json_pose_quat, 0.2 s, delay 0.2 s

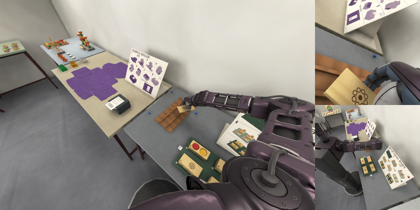R 485 -359 102, 0 -1 -100, 100 -6 0, 47, tips 13 8 105, 20 68 105, 6 68 105, -8 36 47, -18 36 42. Base. Camera 124 -29 647, 62 -22 -75, -33 -94 0
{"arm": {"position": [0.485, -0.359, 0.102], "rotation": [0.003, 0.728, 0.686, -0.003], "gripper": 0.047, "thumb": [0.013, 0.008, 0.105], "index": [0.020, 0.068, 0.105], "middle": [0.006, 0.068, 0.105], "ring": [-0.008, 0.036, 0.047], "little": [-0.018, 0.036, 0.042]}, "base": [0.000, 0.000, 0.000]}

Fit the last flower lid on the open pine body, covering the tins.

{"arm": {"position": [0.437, -0.326, 0.102], "rotation": [0.002, 0.530, 0.848, 0.000], "gripper": 0.032, "thumb": [0.014, 0.028, 0.102], "index": [0.019, 0.059, 0.104], "middle": [0.005, 0.058, 0.103], "ring": [-0.008, 0.036, 0.048]}}
